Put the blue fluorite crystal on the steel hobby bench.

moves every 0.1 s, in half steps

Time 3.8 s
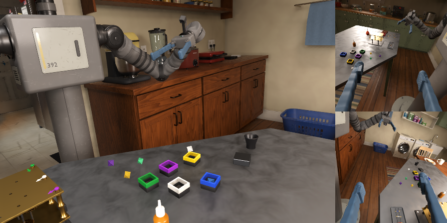C517 R391526375579529554561456434124e288544394 L497514478445534424420503560124e488543576

L500500500500500500497
L502502490
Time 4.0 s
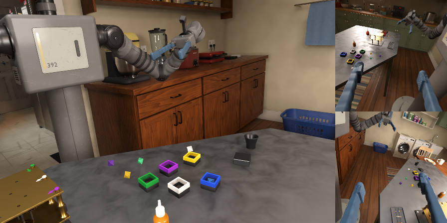C517 R391526375579529554561456434124e288544394 L497514478445534424420503560123e488543576

L507506477500500500488
L517514446500498500500
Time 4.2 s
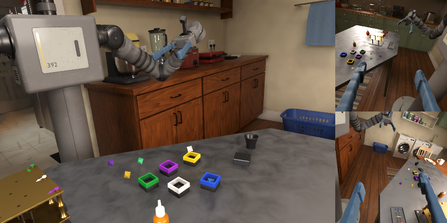C517 R391526375579529554561456434124e288544394 L497514476444534424420503560112e489542576

L527524412500496500491
L535532382500494500500
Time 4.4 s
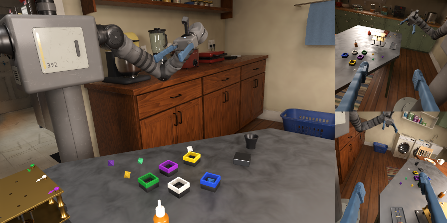C517 R391526375579529554561456434124e288544394 L499516469445534424420502559103e491542573

L541536366502492499492e554502422
L543538361502492499500e552508409
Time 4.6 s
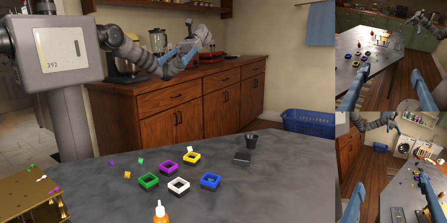C517 R391526375579529554561456434124e288544394 L502518461446534423419502559096e496541568

L542540359500492500491e546514399
L540540360500492500500e539516394
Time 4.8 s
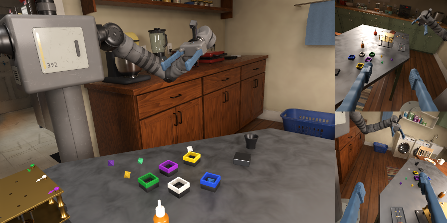C517 R391526375579529554561456434124e288544394 L506522447447535423418502557087e500542560

L539542358500492500491e532518390
L539542358500492500500e526516386
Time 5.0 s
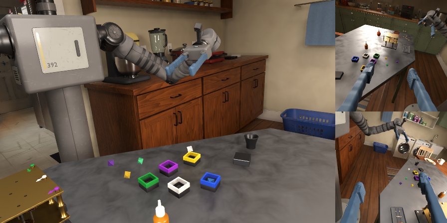C517 R391526375579529554561456434124e288544394 L509526436448535422417501556078e503543551

L539544358502490499491e521514384
L538546359
